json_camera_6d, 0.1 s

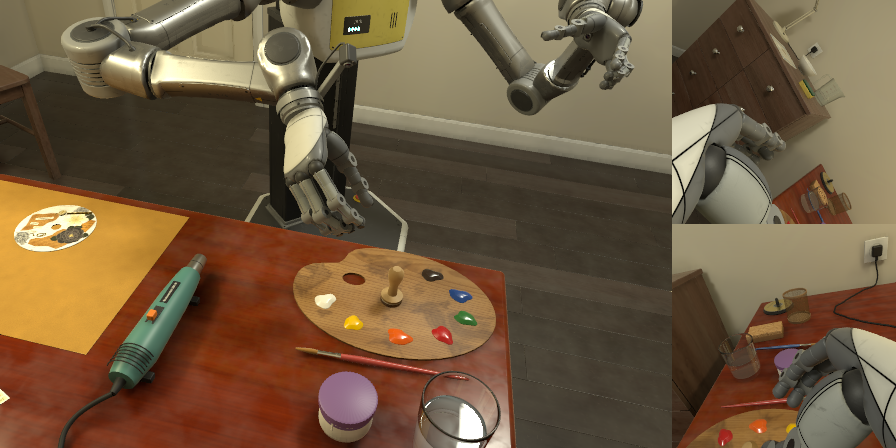R 30 -20 679, 62 74 25, -37 56 -75, 40, tips 14 23 134, 25 79 135, 6 79 135, -11 80 131. L 399 -283 831, -74 43 -51, -65 -65 40, 104, tips 9 10 133, 25 -112 135, 7 -113 135, -11 -113 131. Camera 1295, 7 -79 -61
{"right": {"position": [0.030, -0.020, 0.679], "rotation": [0.694, -0.371, -0.616, -0.365, 0.556, -0.747], "gripper": 0.040, "thumb": [0.014, 0.023, 0.134], "index": [0.025, 0.079, 0.135], "middle": [0.006, 0.079, 0.135], "ring": [-0.011, 0.080, 0.131]}, "left": {"position": [0.399, -0.283, 0.831], "rotation": [0.159, -0.629, -0.761, -0.650, -0.647, 0.399], "gripper": 0.104, "thumb": [0.009, 0.010, 0.133], "index": [0.025, -0.112, 0.135], "middle": [0.007, -0.113, 0.135], "ring": [-0.011, -0.113, 0.131]}}

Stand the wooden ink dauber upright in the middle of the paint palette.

{"right": {"position": [0.029, -0.022, 0.678], "rotation": [0.696, -0.370, -0.616, -0.365, 0.556, -0.747], "gripper": 0.040, "thumb": [0.014, 0.022, 0.134], "index": [0.025, 0.079, 0.135], "middle": [0.006, 0.079, 0.135], "ring": [-0.011, 0.080, 0.131]}, "left": {"position": [0.400, -0.283, 0.831], "rotation": [0.159, -0.630, -0.760, -0.650, -0.647, 0.400], "gripper": 0.104, "thumb": [0.009, 0.010, 0.133], "index": [0.025, -0.112, 0.135], "middle": [0.007, -0.113, 0.135], "ring": [-0.011, -0.113, 0.131]}}
